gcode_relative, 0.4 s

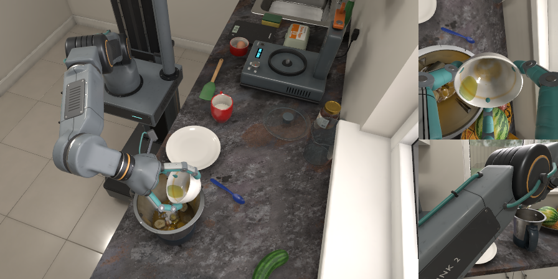R 534 482 258, -31 66 -69, 59 70 40, 83, tips 0 -51 146, 44 24 146, -41 23 146. Camera 828 656 916, -55 -19 -81, -33 94 0

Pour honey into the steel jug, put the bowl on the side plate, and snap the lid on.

G91 G1 X-22.7 Y-5.6 Z3.8 A-13.0 B-7.7 C0.5 S67.7
